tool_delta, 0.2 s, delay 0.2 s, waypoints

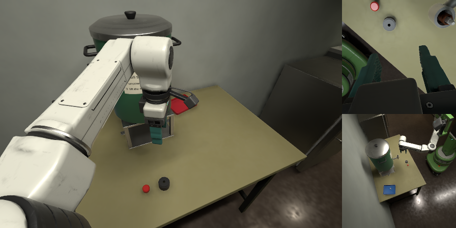R -34 342 324, 0 100 0, 15 0 99, 58. Base. Head -20 40. Camera 606, 0 64 76, 100 0 0

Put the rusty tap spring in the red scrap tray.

R513534487500500512500 B500500500
